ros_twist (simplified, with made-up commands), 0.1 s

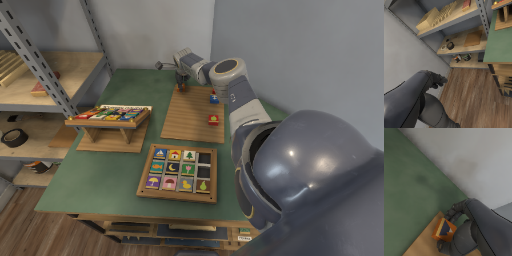R 694 -533 29, 0 0 -100, 80 -59 0, 38, tips 15 18 124, 23 71 125, 6 71 125, -10 40 62, -21 39 56. L 373 341 204, 0 0 -100, -100 0 0, 96, tips 15 12 123, 21 -106 124, 4 -106 125, -13 -107 122, -28 -104 102. Base. Head -43 49. Camera 91 -53 589, 48 -45 -76, -68 -73 0

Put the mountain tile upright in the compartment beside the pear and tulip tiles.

right_twist: {linear: {x: -0.016, y: 0.015, z: 0.118}, angular: {x: 0.00, y: 0.00, z: 0.00}}
right_gripper: {position: 0.023}
right_thumb: {thumb_x: 0.000, thumb_y: 0.000, thumb_z: 0.000}
right_index: {index_x: 0.000, index_y: 0.000, index_z: 0.000}
right_middle: {middle_x: 0.000, middle_y: 0.000, middle_z: 0.000}
right_ring: {ring_x: 0.001, ring_y: -0.001, ring_z: -0.025}
right_little: {little_x: 0.000, little_y: 0.000, little_z: 0.000}
left_twist: {linear: {x: 0.000, y: 0.000, z: 0.000}, angular: {x: 0.00, y: 0.00, z: 0.00}}
left_gripper: {position: 0.096}
left_thumb: {thumb_x: 0.000, thumb_y: 0.000, thumb_z: 0.000}
left_index: {index_x: 0.000, index_y: 0.000, index_z: 0.000}
left_middle: {middle_x: 0.000, middle_y: 0.000, middle_z: 0.000}
left_ring: {ring_x: 0.000, ring_y: 0.000, ring_z: 0.000}
left_little: {little_x: 0.000, little_y: 0.000, little_z: 0.000}
cmd_vel: {linear: {x: 0.000, y: 0.000}, angular: {z: 0.00}}
head: {pan: 0.00, tilt: 0.00}
